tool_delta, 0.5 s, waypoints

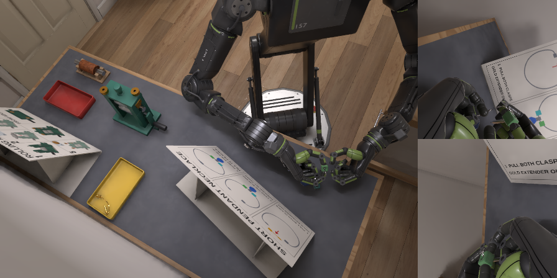R 236 908 309, 100 1 -3, -3 61 -79, 6, tips 18 32 106, 19 60 108, 7 45 63, -10 43 56, -22 42 51. L 244 930 317, -100 3 -3, -4 -47 88, 5, tips 17 -32 107, 18 -62 108, 6 -43 74, -10 -40 66, -21 -39 59. Base. Camera 1871, -11 90 42, 99 12 0

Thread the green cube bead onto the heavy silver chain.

R500500500500500500494t500506497i501492496m500499501r500500500l500500500 L500499504500500509500t500501500i500500500m500500500r500500499l501500500
